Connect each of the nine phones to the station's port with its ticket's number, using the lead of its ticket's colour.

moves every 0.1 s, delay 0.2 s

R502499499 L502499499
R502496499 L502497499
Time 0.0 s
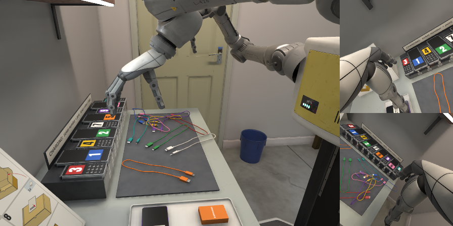C525 R516540515500600500403500477103t509490633i525612635m507613635r489613631e601545554 L480555379500600500597500523104t509510633i525388635m506387635r489387631e557488316

R501489499e499490500 L501490499e498493502
R501481499e500481500 L501481499e498484502
R502475499e500476500 L502475499e499478502
R503472499e498475500 L503473499e499478502
R502473499e498475500 L502474499e499479502
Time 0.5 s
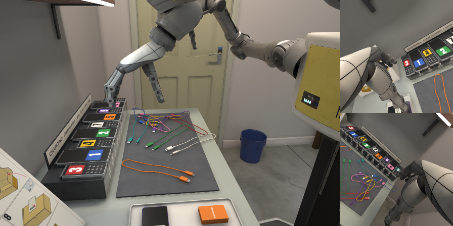C525 R516535515500600500403500477103t509490633i525612635m507613635r489613631e601541554 L479549379500600500597500523104t509510633i525388635m506387635r489387631e557484316

R501477499e499477500 L501477499e498481502
R501481499e500480500 L501481499e498482502
R501485499e502483500 L501486499e497484502
L502493499
hold
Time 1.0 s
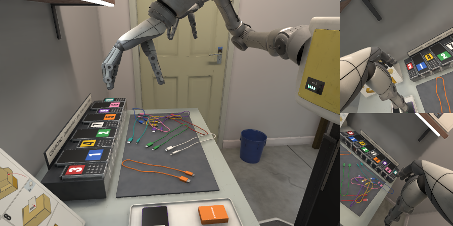C525 R516523515500600500403500477103t509490633i525612635m507613635r489613631e601529554 L480537379500600500597500523104t509510633i525388635m506387635r489387631e557472316

hold
hold
hold
hold
B500496499
B500490498
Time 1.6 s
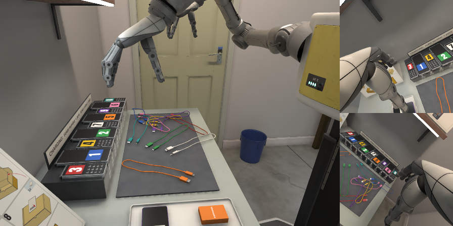C525 R516522515500600500403500477103t509490633i525612635m507613635r489613631e601527554 L480536379500600500597500523104t509510633i525388635m506387635r489387631e557470316

B501484496
B501477494
B501471492
B501465492
B501460490
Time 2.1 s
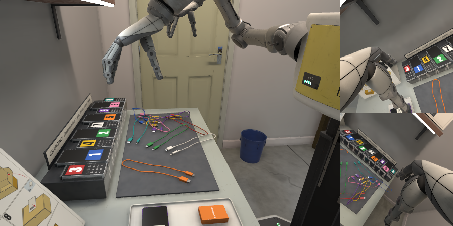C525 R516522522500600500402500478103t509490633i525612635m507613635r489613631e601527560 L478536387500600500598500522104t509510633i525388635m506387635r489387631e554470323

B501455489
L501499500 B501451488
B502447487
B502443486
B501440485
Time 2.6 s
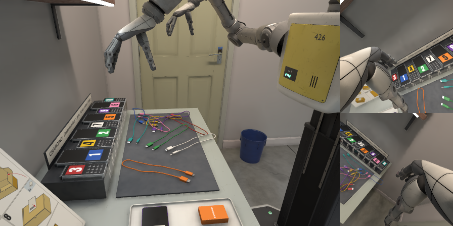C525 R515522549500600500402500482103t509490633i525612635m507613635r489613631e602527583 L472536415500600500598500518104t509510633i525388635m506387635r489387631e546470348

B501439485
B501438484
B502437484
B502437484
B502438485
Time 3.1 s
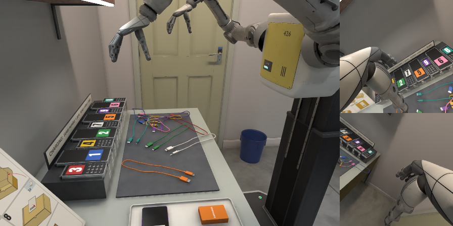C525 R515522587500600500401500487103t509490633i525612635m507613635r489613631e604527616 L465536456500600500599500513104t509510633i525388635m506387635r489387631e535470385

B501440485
B501442486
B501445486
B501449487
B501453488
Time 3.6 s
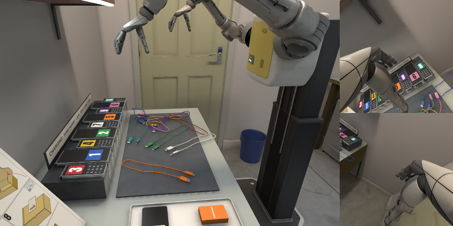C525 R518522626500600500400500493103t509490633i525612635m507613635r489613631e608527650 L460537498500600500600500507104t509510633i525388635m506387635r489387631e526470423

B502457489
B502462491
B501468492
B500474494
B500480495
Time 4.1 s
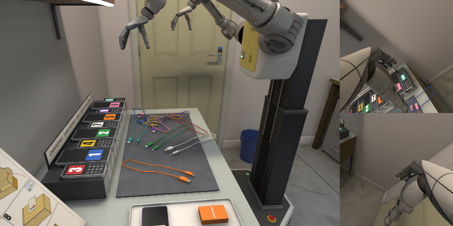C525 R522522655500600500400500497103t509490633i525612635m507613635r489613631e612527676 L458536530500600500600500503104t509510633i525388635m506387635r489387631e521470451

B501486497
B501493498
hold
hold
hold
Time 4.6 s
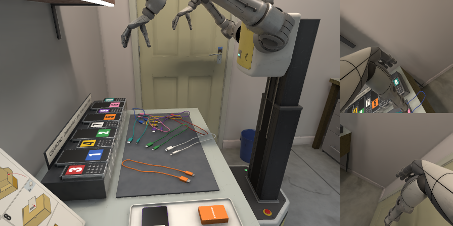C525 R523522667500600500400500499103t509490633i525612635m507613635r489613631e614527685 L458536542500600500600500501104t509510633i525388635m506387635r489387631e519470463

hold
hold
hold
R501499499
hold
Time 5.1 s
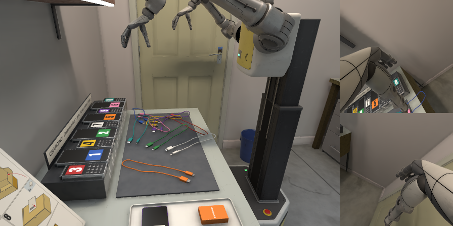C525 R523522666500600500400500499103t509490633i525612635m507613635r489613631e614527685 L458536542500600500600500501104t509510633i525388635m506387635r489387631e519470463

hold
hold
Li499500500m500502500
Li497500500m499521498r499511501
Li494500500m499547484r499545493
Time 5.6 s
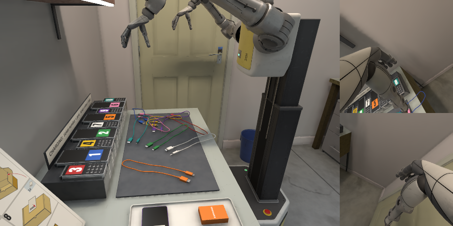C525 R523522666500600500400500499103t509490633i525612635m507613635r489613631e614527685 L458536542500600500600500501104t509510633i525388635m506387635r489387631e519470463

Li493500500m500558458r500563468
Lm501541454r501553444
Lm501517468r502524450
hold
Lm500501493
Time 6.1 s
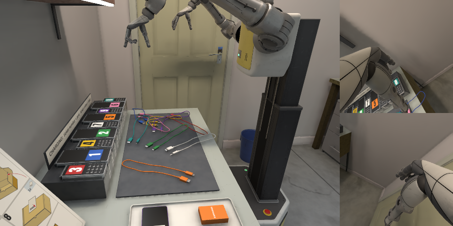C525 R523522666500600500400500499103t509490633i525612635m507613635r489613631e614527685 L458536542500600500600500501075t509510633i517388635m506450597r488452599e519470463

Lt500498501i499501500m500500495
R501498495500499500500t501503501i500496501m500496500r500496500 L503502493500496500500t501494501i499504501r500499499
R500496490500498500500t501507501i500493501m500493500r500493500 L506507483500489500500t501491501i499507501
R499494484499497500500t502510501i500491500m500490500r500490500 L508510475500483500500t502490500i500507499
R498493480499496500500t502510500i500491499m500490500r500490500 L508511472500482500500t501493500i500505499
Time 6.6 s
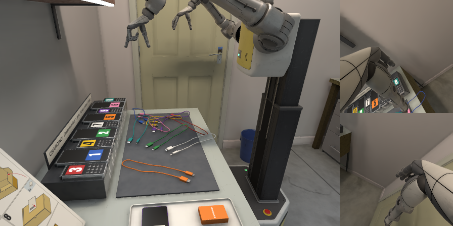C525 R523522666500600500400500498103t509491633i525611635m507612635r489612631e614527685 L458537541500600500600500503069t509508633i516393636m506453581r489457572e519470463

R497492477499495500500t501509499i500491499m500489500r500489500 L508512472500482500500i500503498
R496491475499494500500t501509500i500490500m500489500r500489500 L508512473500481500500t500498499i500504499
R496491473498494500500t502509500i500490500m500489500r500489500 L509512473499481500500t501494499i500508496
R496491472498494500500t502510500i500489500m500489500r500490500 L509512473499481500500t502491496i500510493
R496491472498494500500t502510500i500489500m500489500r500490500 L509512472500481500500t502490492i500510490
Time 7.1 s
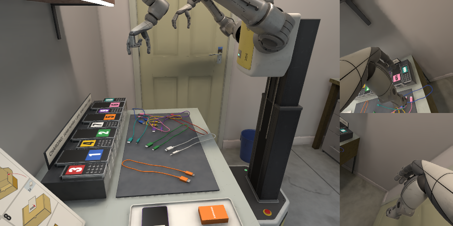C525 R521519655501600498400500490073t511506634i525595635m506595635r489595631e611521686 L462543528500600501594500535054t511498634i516403635m506453580r489456571e521468459

R497490472498493500500t502510500i500489500m500489500r500489500 L508512472500482500500t502490490i500509492
R497490471498493500500t502510500i500489500m500489500r500489500 L508512472499482499500t502491492i501509495
R496491471498494500500t502509500i500489500m500490500r500489500 L508512473499481499500t502490496i501510499
R496491472498494500500t501509500i500495500m500495500r500495500 L509512473500481500500t502492499i501505500
R496490472498494501500t500503500i500497500m500497500r500497500 L509512473500482500500t501495499i501505500
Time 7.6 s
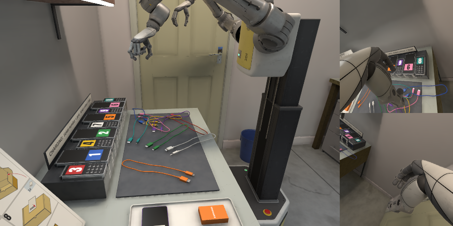C525 R519514641502600496402501478040t514521634i525578635m506577635r489578631e607512685 L466550513500600500576500565030t514482624i517420624m506453580r489456571e521469456

R496490471498494501500t500503500i500499500r500499500 L509512473500482500500t501496500i501504500
R496490471498494500500i500498500m500498500 L508512473499481500500t500497500i500504500e498506496
R496490472498493500500t501510498i499494499m500496499 L508512473499481499500t501497500e498506496
R496491473498493500500t500502500i500499500m500499500 L508512473500482499500i500503499
R496491472498494500500i500501500m500501500 L508512473500482500500t500493498i501508497m500500498r500500498
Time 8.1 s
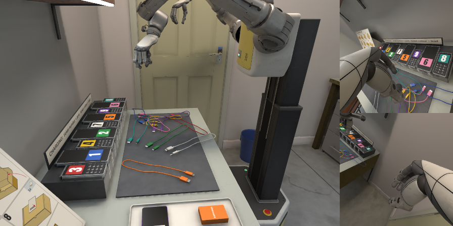C525 R516510626502600493405500467026t515529634i525571635m506571635r489572631e603500683 L470557499499600500549500587016t516473622i518428624m506453580r489456571e520472452

R496490471498494500500 L509512473500481500500t500499500i500501500m500499500r500501500
R497490471499494500500 L509512472500481500500t500499501i500498501r500500501
R497491472499494499500 L508512472500482500500t500501501
R496491472498494499500 L508512473500482500500m500500501
R496490472498493500500 L508512473500481499500
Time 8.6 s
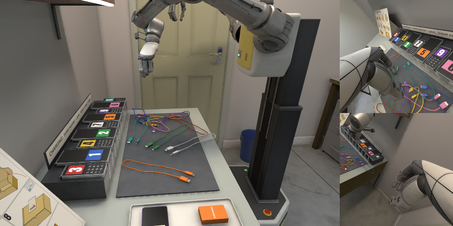C525 R513505611504600491410500456023t515531634i525570635m506571635r489571631e601483677 L474564485500600500517500599012t516469622i518430624m506453580r489457571e520476445

R496490471498493500500e491473483 L509513473499481499500
R496491472498494500500 L509513473499482500500
R496492472498494500500 L508512473500482500500
R496490472498494500500 L508512473500482500500
R496490471499494499500 L508512472500482500500
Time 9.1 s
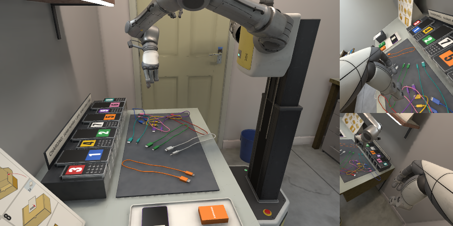C525 R511501596507599490416500446023t515531634i525570635m506571635r489571631e597467668 L478571471500600500482500598012t516469622i518429624m506453580r489456572e520482438

R496491471499494499500 L509512473500482500500
R497492472498494499500 L509512473500481500500e504510485
R497491474498494500500 L509512473500481500500e504510486
R497492478499495500500 L508512474500482500500e505511485
R498493480499495499500e483495489 L508512474500482500500e505512485
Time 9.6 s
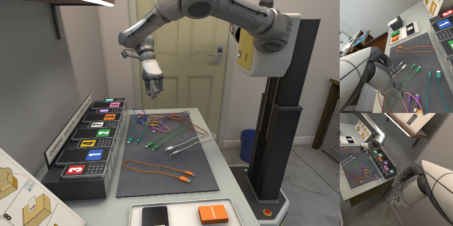C525 R508496581510599488423500436023t515531634i525570635m506571635r489571631e591456658 L482578457500600500450500587012t516469622i518429624m506453580r489456572e523488429

R498494483499496499500e483500494 L508511474500482500500
R498496488499497500500e486500495 L507511477500484500500
R500497492e491500496 L506507484500489500500
L504502493500495500500
L502499499
